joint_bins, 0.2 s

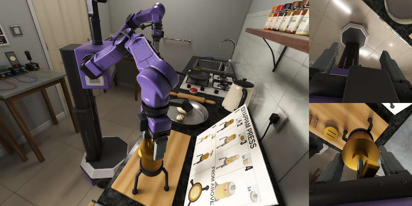R joints 128 23 -77 65 77 -99 113, 354 -711 212, 1 0 -100, 30 -95 0, 76. L joints 137 6 78 75 96 120 -154, 422 -47 356, 0 0 -100, 0 -100 0, 94. Torso joints 785. Camera 308 -1004 542, 12 84 -52, 99 -10 6

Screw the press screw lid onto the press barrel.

126 127 126 129 131 127 198 178 128 128 128 128 128 128 128 255 128
